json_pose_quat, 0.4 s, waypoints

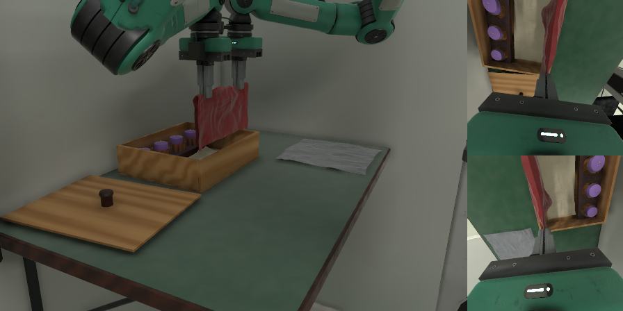R 499 -237 218, 1 0 -100, 99 10 1, 2. L 482 -74 219, -1 0 -100, -99 -10 1, 2. Base. Camera -95 666 371, 53 -79 -31, -83 -56 1
{"right": {"position": [0.499, -0.237, 0.218], "rotation": [0.004, 0.671, 0.742, 0.003], "gripper": 0.002}, "left": {"position": [0.482, -0.074, 0.219], "rotation": [0.002, 0.743, -0.670, -0.003], "gripper": 0.002}, "base": [0.000, 0.000, 0.000]}

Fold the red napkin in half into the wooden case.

{"right": {"position": [0.501, -0.237, 0.218], "rotation": [0.005, 0.671, 0.742, 0.004], "gripper": 0.001}, "left": {"position": [0.485, -0.075, 0.219], "rotation": [0.002, 0.743, -0.669, -0.002]}}
